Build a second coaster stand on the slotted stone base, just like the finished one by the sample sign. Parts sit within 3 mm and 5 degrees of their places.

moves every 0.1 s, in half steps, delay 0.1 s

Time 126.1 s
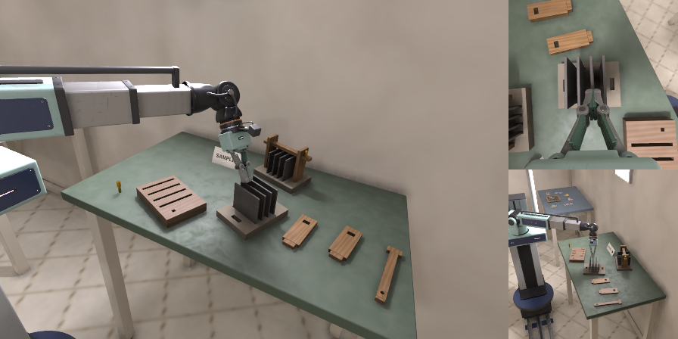C530 R503601415535587464428500431000e462551421

R500496500
hold
hold
hold
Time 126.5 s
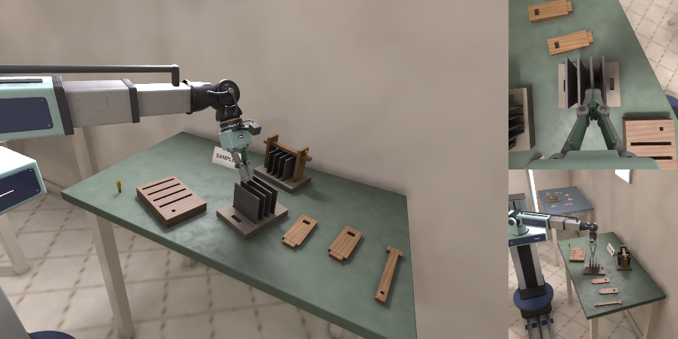C530 R503600414535587464428500431000e462550421

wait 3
R500482500
R502466501500502500500
R511462499502508501500
R523472499506518502540
R541488496508530502540
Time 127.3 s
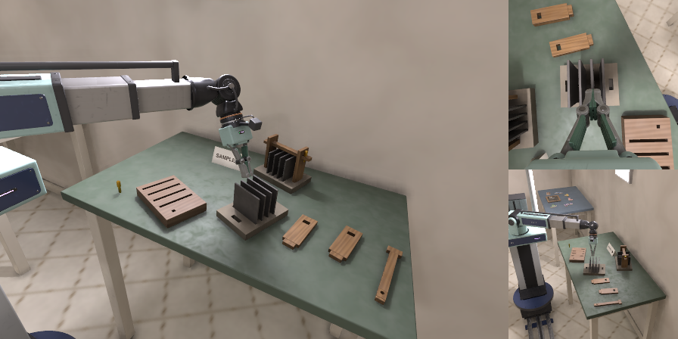C530 R503597415535587464428500431000e463547421

R556498496509540505540
R564506497509546505540
R568510496509550505540
R568510496507552504534
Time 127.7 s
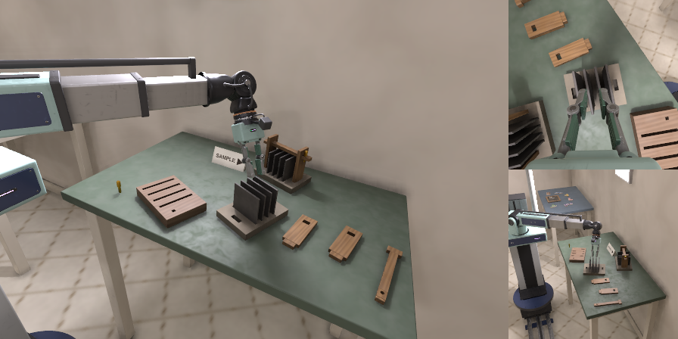C530 R510595414526589463416502446034e474544422

R568510496507554504500
R569510494505554504500
R568510496503552503500
R568510496501552503500
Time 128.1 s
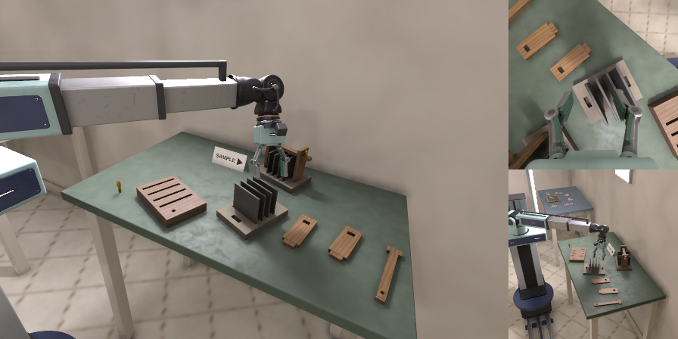C530 R521596413512591461404501472068e492545424

R568510496499552502500
R568510496499552504500
R569510494497552503500
R569510494495552503500
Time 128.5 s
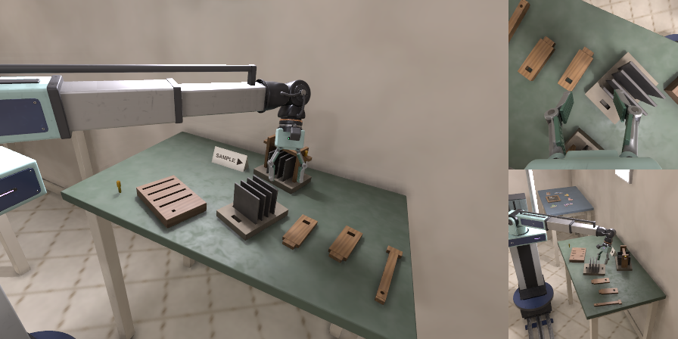C530 R532598413499591459400500501068e510546425

R569512494493552502500
R568516496492552504500
R567522494491552503500
R563540492491550501500
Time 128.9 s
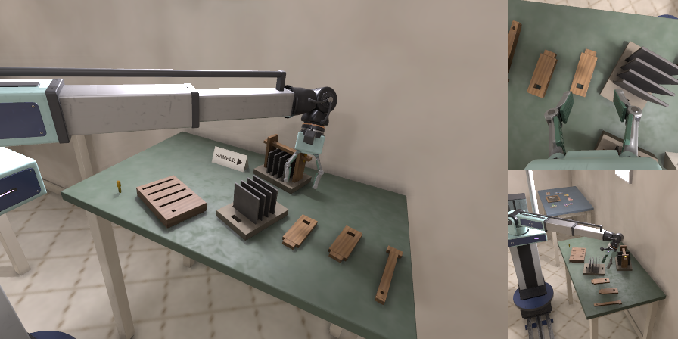C530 R542600412486590458404499529068e528548425

R557558491492544500500
R541572488492534500500
R525576487493522502500
R509562490495512503500
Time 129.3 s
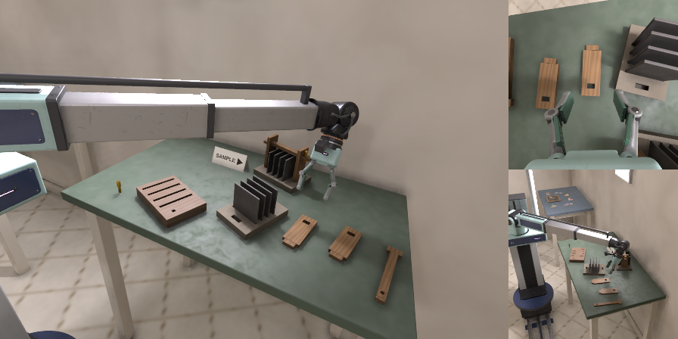C530 R552607411475588459415500552068e543556424

R502542494
hold
hold
hold
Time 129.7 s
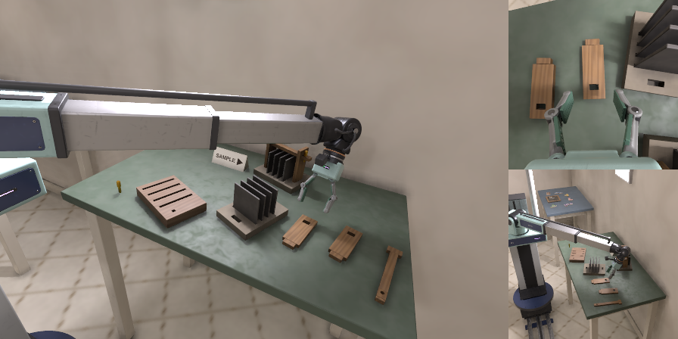C530 R553616409472587459418500557068e546564424

hold
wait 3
R497516497
R494530494
R492538491
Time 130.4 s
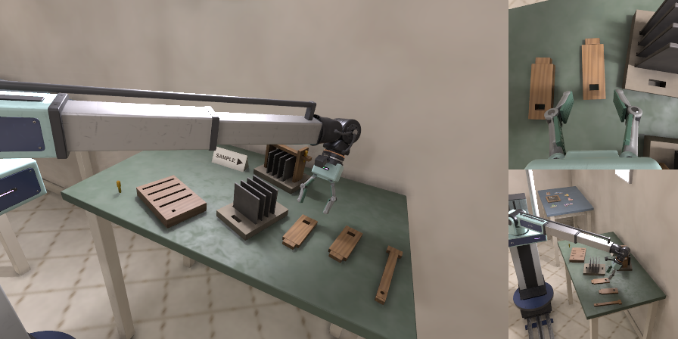C530 R553617409472587459417500556068e546565423

R492538491
R492540491
R493544489
R494538492
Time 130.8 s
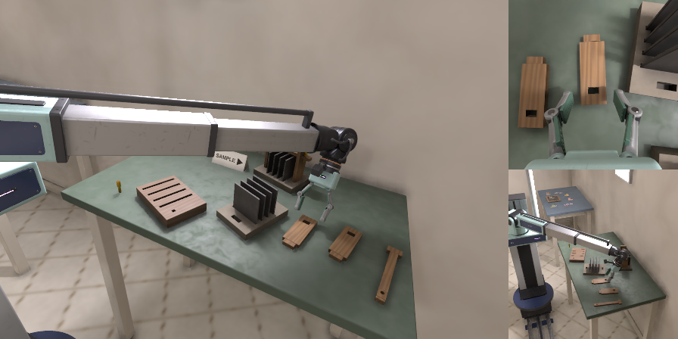C530 R551623408472587459417500556068e545570422

R496528492
hold
hold
hold
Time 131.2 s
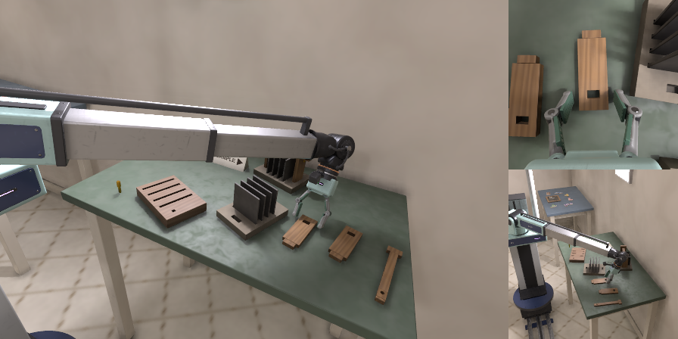C530 R551627407472587459417500556068e544575421

R500500500500502500460
R500500500500502500460
R500500500500500500460
R500500500500500500460
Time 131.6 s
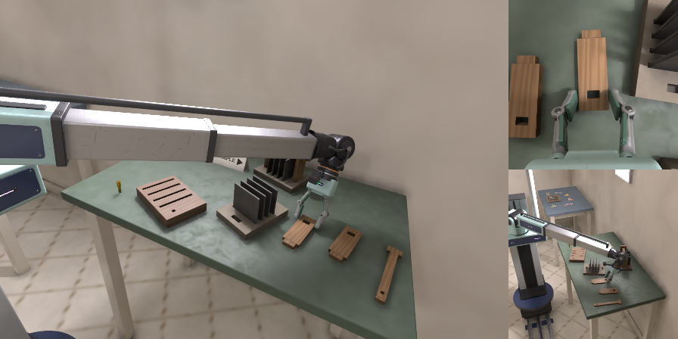C530 R551627407472587459418500557049e544575421

R500500500500500500490
R500500500500500500490
R500500500500500500490
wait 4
R500492500
R498476499
R497442501503500499500
R495408503506500495500
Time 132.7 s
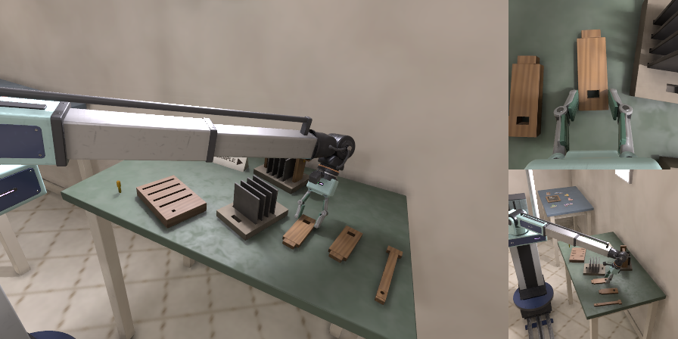C530 R551626407472587459418500557049e544574421

R487380507512502487500
R481364509519502479500
R474358511525504472500
R469356513531504468500
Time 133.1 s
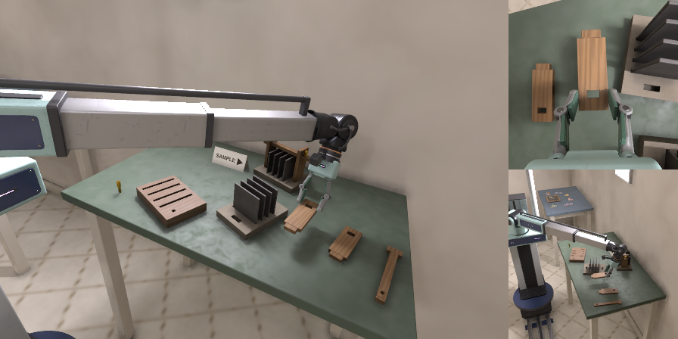C530 R549610408476590464418501557049e540558419

R466358515534504464500
R466358517534504464500
R466364517537504463500
R466376517536504465500
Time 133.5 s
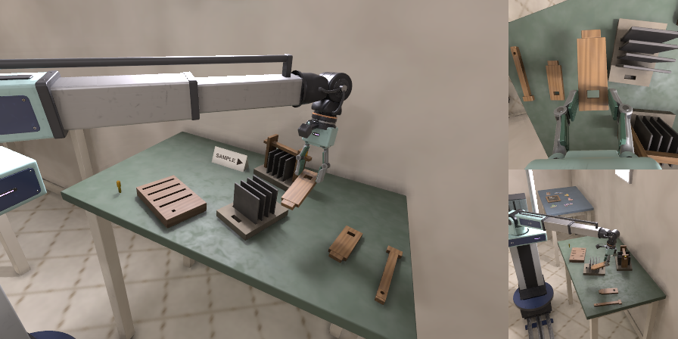C530 R544588410493598481420506560049e525534412

R466404515538504466500
R466436517538504466500
R466466517538504464500
R464484516538504464500
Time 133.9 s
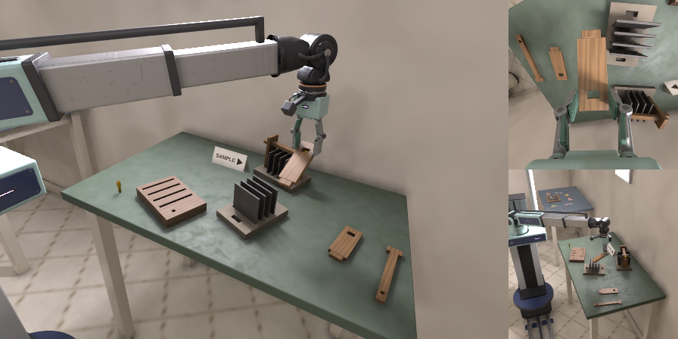C530 R540572412510600498423509563049e509518403

R464492516540504464500
R464496516540504466500
R466498517542504467500
R466498517541504469500
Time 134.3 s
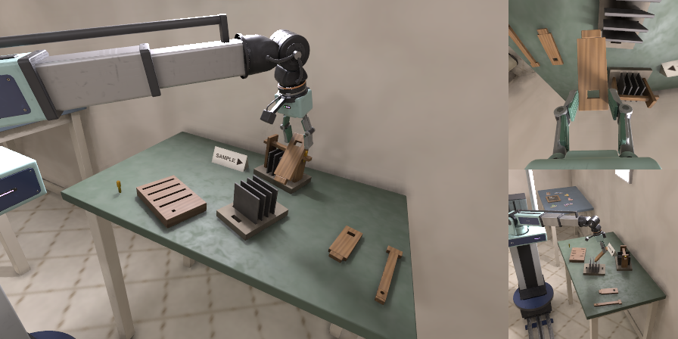C530 R533569415531593521426509567049e493520395

R464496514541504469500
R464498514541504469500
R464504516542502467500
R464512516542502467500
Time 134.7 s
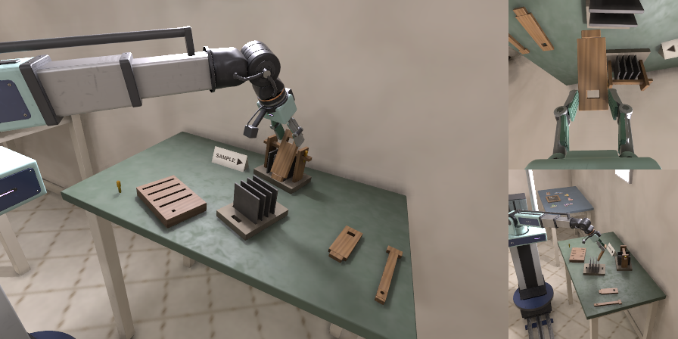C530 R528569417546579540429506570049e478527387

R464534516541502469500
R467560513538502472500
R472584508530502478500
R482598505521500486500
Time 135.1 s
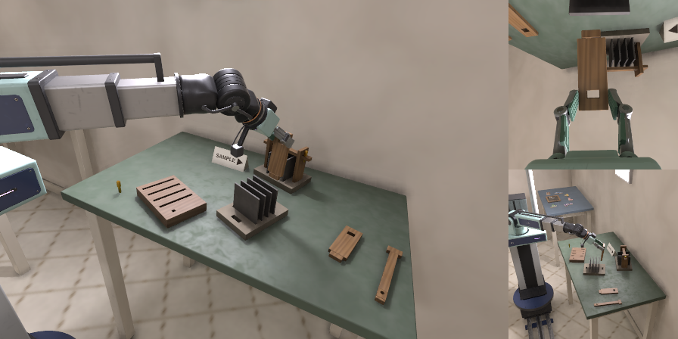C530 R522573420558559555430502572049e465540381

R489600501
R494596500505500497500
R498574499
R498550499
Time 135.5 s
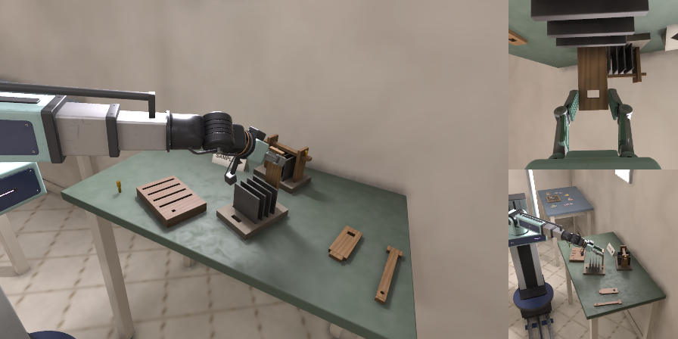C530 R520588421562550560430500572049e461558379

hold
hold
R500504500
hold
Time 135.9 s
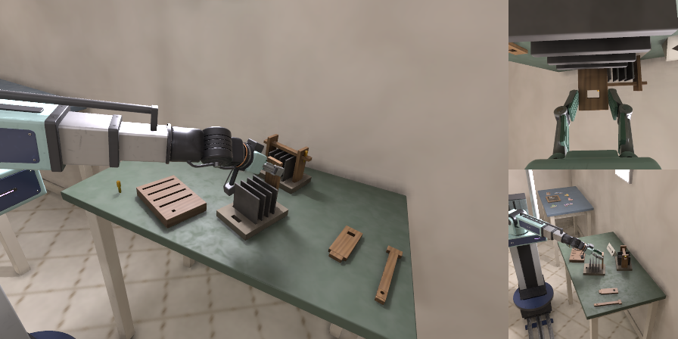C530 R520594421562550560431500572049e461563379

hold
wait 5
R498504499
R498506499501500498500
R498508499
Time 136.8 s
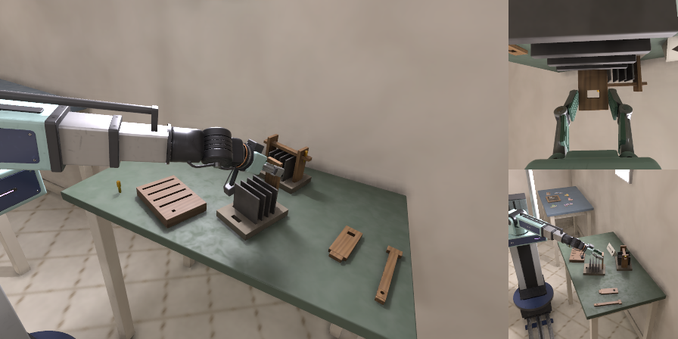C530 R520595421562550560431500572049e461563379

R498508499
R500510500
R500510500
R500512500
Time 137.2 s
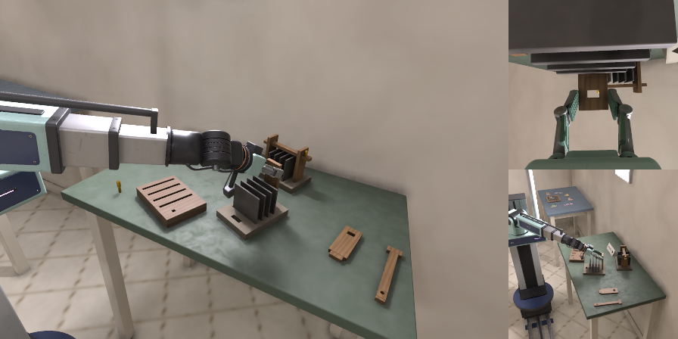C530 R520596421563550560431500572049e460564379

R500514500
R500514500
R500514500
R500514500
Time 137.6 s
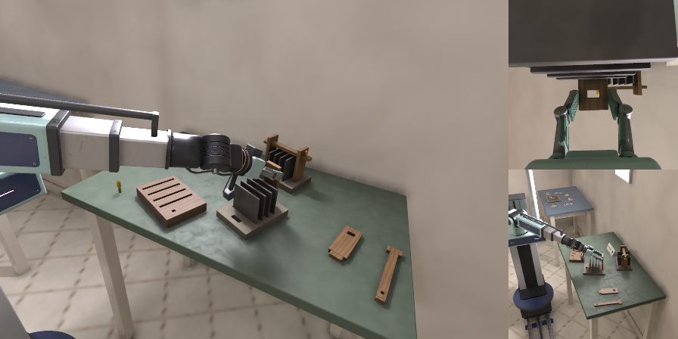C530 R520598421563549560431500572049e461566379

R500512500
hold
R500504500
hold
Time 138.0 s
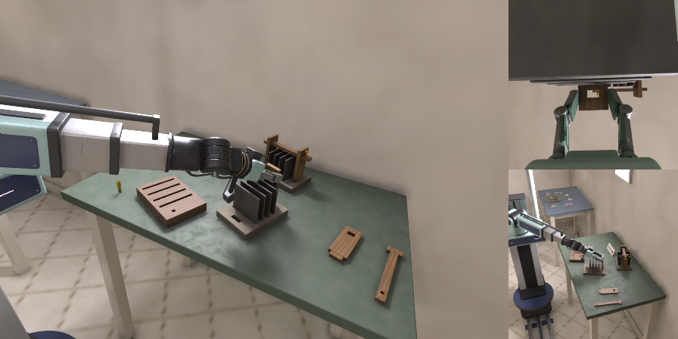C530 R520600421563549560431500572049e461568379

hold
R500502500500500500515
hold
hold
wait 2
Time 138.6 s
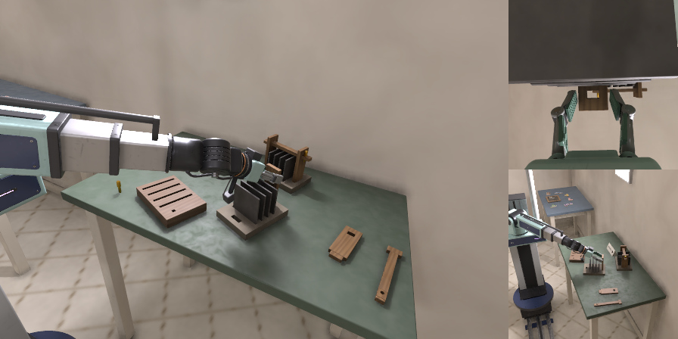C530 R520600421563549560431500572064e461568379

hold
hold
hold
hold
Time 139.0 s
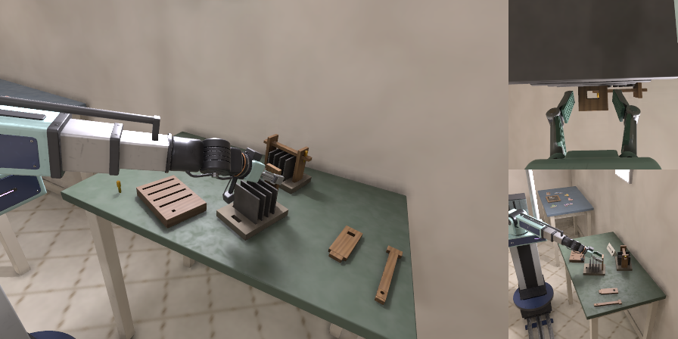C530 R520600421563549560431500572065e461568379

hold
hold
hold
hold
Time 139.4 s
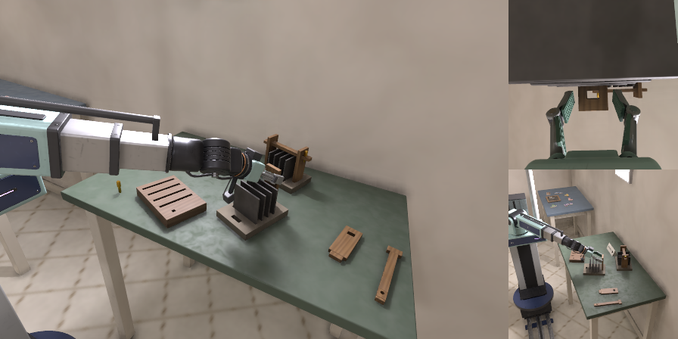C530 R520600421563549560431500572065e461568379

hold
hold
R492484493
R482468484
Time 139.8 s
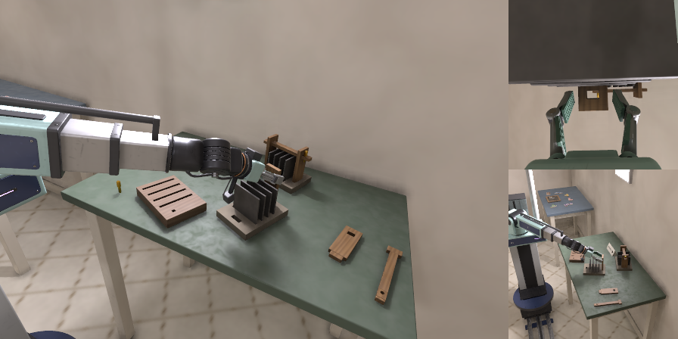C530 R520600421563549560431500572065e461568379

R477446472497500501500
R481430467494500505500
R509418469486500510500
R539414475478498518503
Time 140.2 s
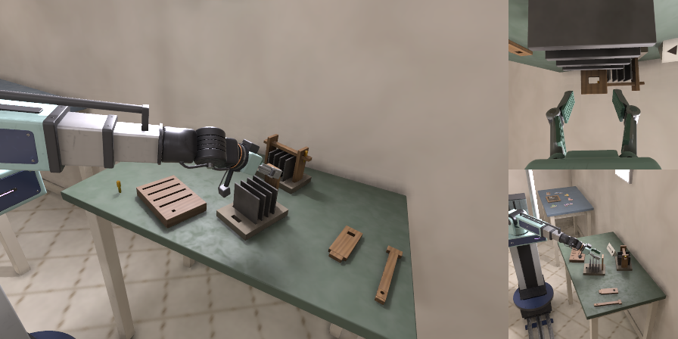C530 R517594417562550560431500572065e458562376

R570428478469498526500
R587450477463498530500
R594484475460498534500
R596514473460498534500
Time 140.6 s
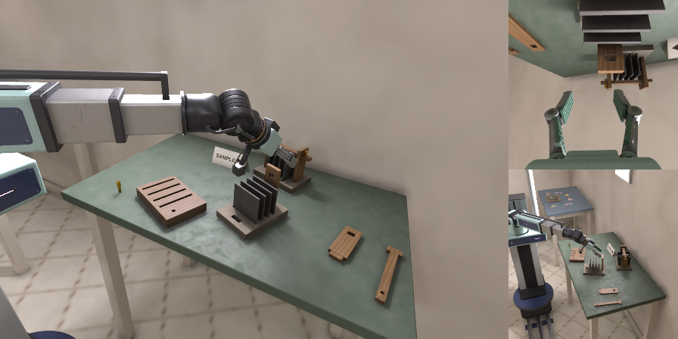C530 R525582414555565552429503571068e470545377

R596536473460498534500
R596544475460498534500
R596548475460496536500
R595550477460496536500
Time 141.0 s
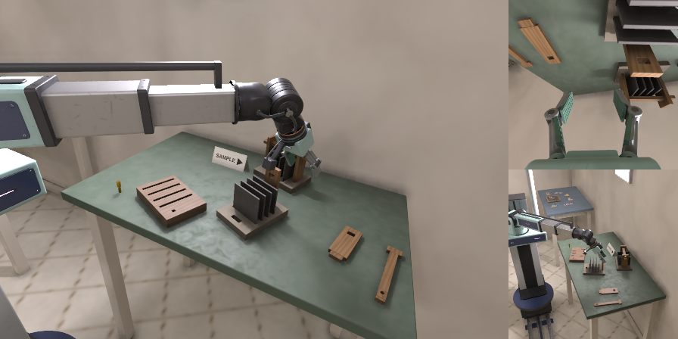C530 R542586409538586534427505569068e493539382

R596550475462496536500
R596550475462496536500
R596548475462496536500
R596548475462494536500
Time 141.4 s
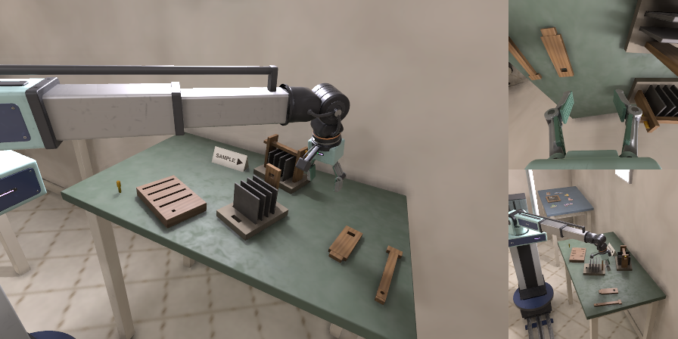C530 R557594405520597516425505566068e518540389

R595550477462494536500
R593554477463494539500
R589564475463496537500
R581572475467496534500
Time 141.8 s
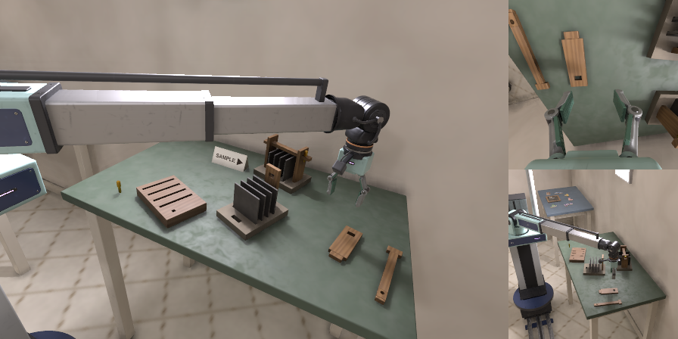C530 R572602402500600496422502563068e545545397

R561572479475496526500
R538564485484498518500
R518544489
R506528494
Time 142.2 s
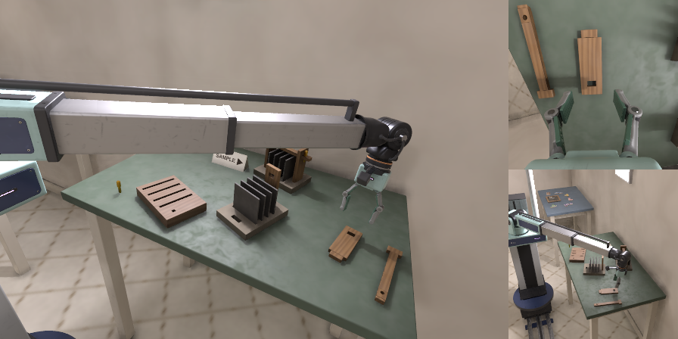C530 R581613399486597482421500561068e565556402

R501514496
R500506500498500499500
hold
hold
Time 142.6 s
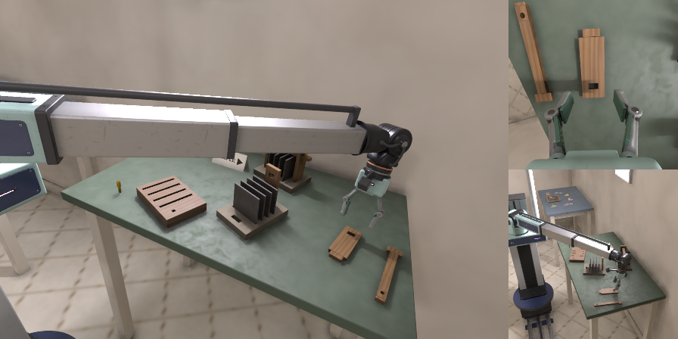C530 R582616398485597481421500561068e566559402

hold
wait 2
R499514497
R499530497
R497540497
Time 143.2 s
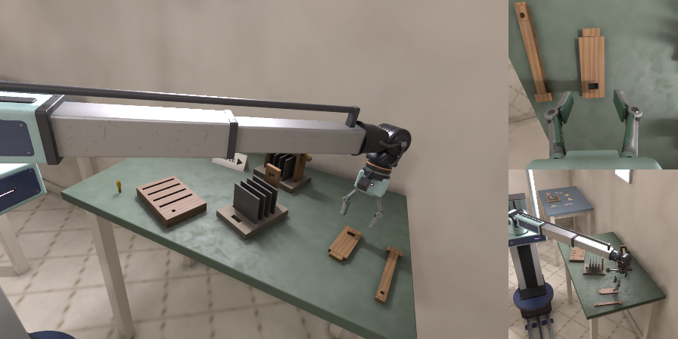C530 R582617398485597481421500561068e566560402

R497540497
R497542497
R497544495
R497540495
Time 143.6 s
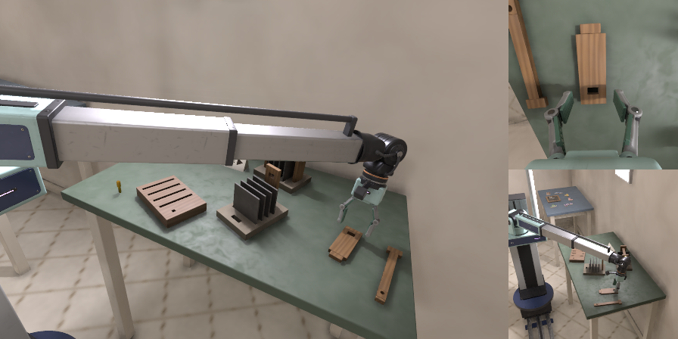C530 R581623397485597481421500561068e566565402

R499530497
R499516497
hold
hold
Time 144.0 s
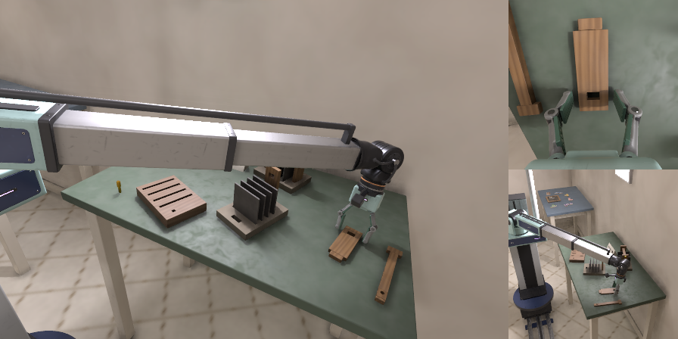C530 R581628397485597481421500561068e565570401

R500502500501500498460
R500500500500500500460
R500500500500500500460
R500500500500500500460
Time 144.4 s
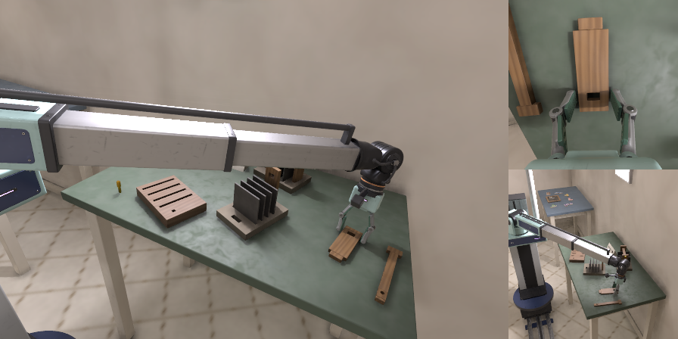C530 R581628397485597481421500561050e565570401

R500500500500500500490
R500500500500500500490
R500500500500500500490
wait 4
R500492500
R497478501
R494446500503500499500
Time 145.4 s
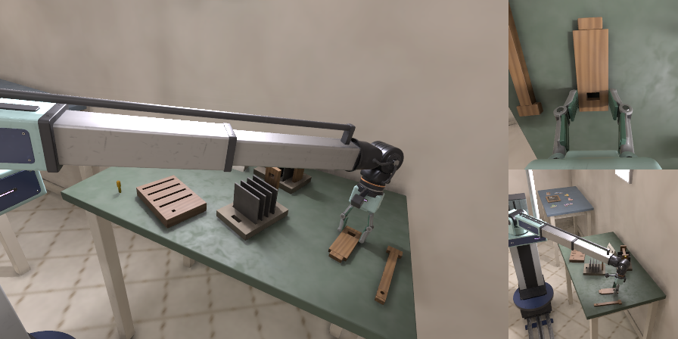C530 R581628397485597481421500561050e565570401

R487414500506500495500
R473386500512500489500
R456374501516502482500
R437374501522502477500
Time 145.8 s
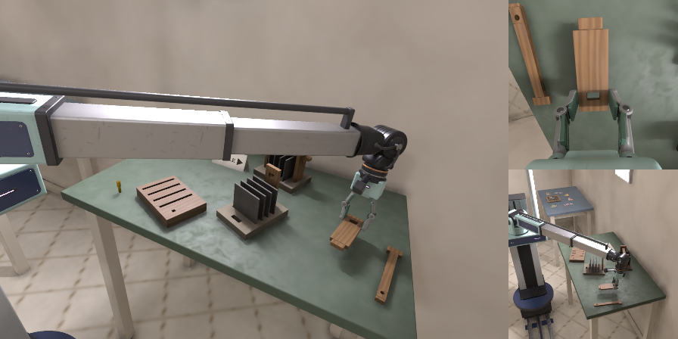C530 R579615397489598484421501561050e562560400

R429376501525504472500
R422378501528504471500
R422378501530504470500
R420378500530504470500
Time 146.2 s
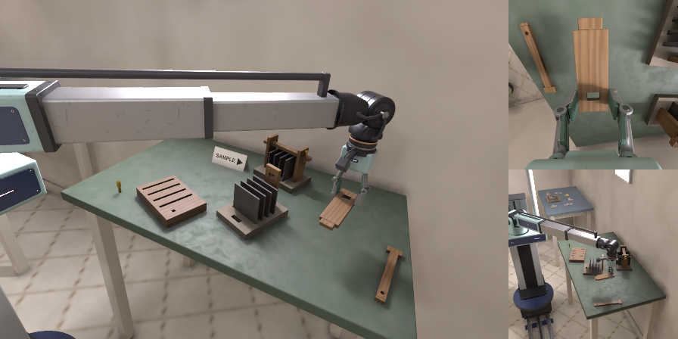C530 R568595397503600498422504563050e544541393

R420380500530502470500
R416390501532502470500
R411402502533502468500
R410430501535504467500
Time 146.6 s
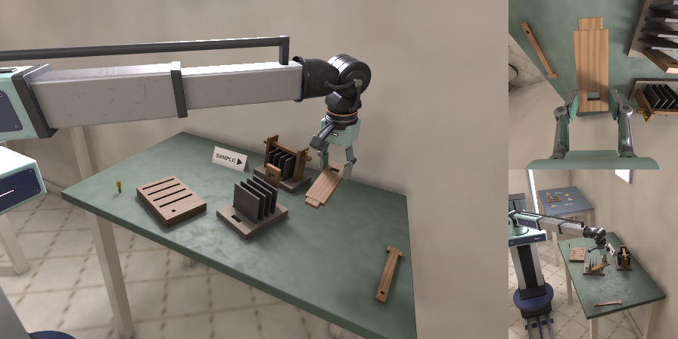C530 R555576397519597515424505565050e522526384

R407456503536504465500
R407478503538504466500
R405490502538504466500
R406496500538504466500
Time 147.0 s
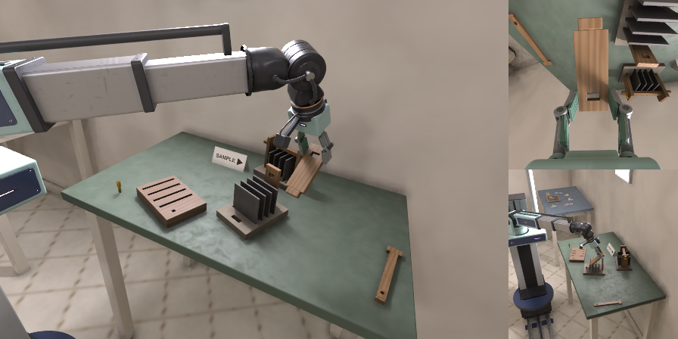C530 R540569398537587533427506568050e498523375

R404496499538502466500
R403496501538502466500
R403498501540502466500
R405512502540502466500
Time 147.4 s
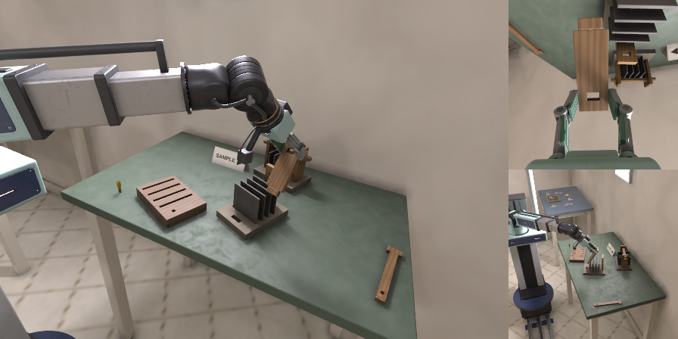C530 R525568398552570549429505570050e474530366

R405526502539502468500
R406550500539502468500
R404570499539502468500
R408588499537502470500
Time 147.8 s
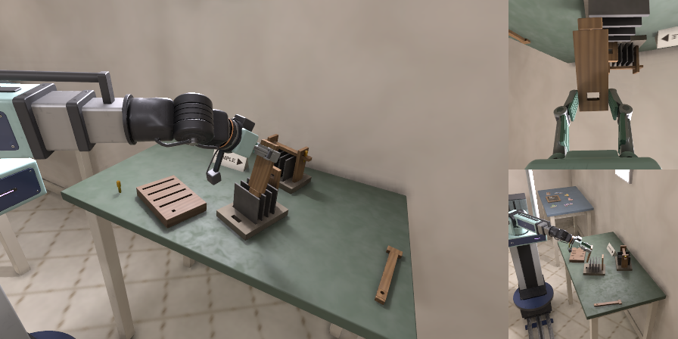C530 R510573398563547561430502571050e452544360

R417596497534502473500
R438596497523502480500
R461590496514502488500
R480568498506500494500
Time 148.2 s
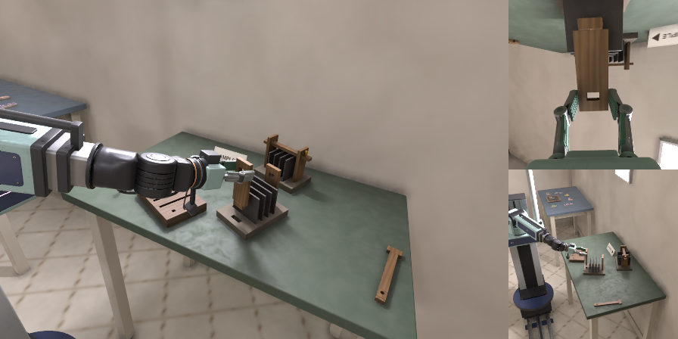C530 R499586398569528567430500572050e435565356

R492546500
R496524501
hold
R500504500
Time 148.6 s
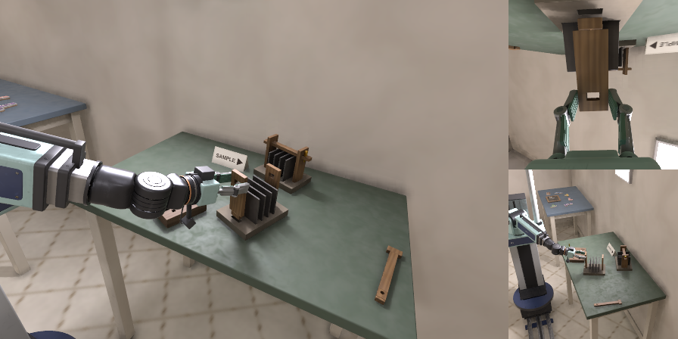C530 R496595398570524568430500572050e433574355

hold
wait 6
R499502502
R501506503
R501508504
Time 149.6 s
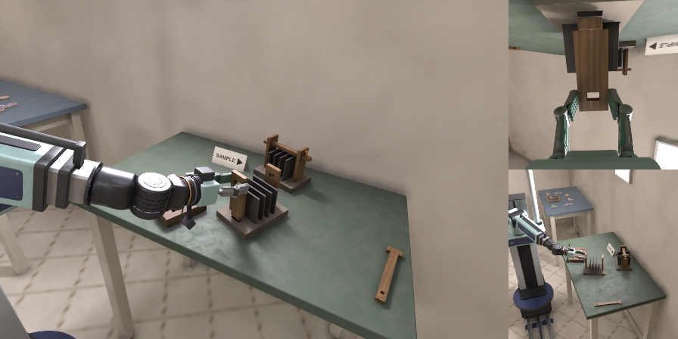C530 R496596398570524568430500572050e433575355

R501510503
R499510502
R500510500
R500512500
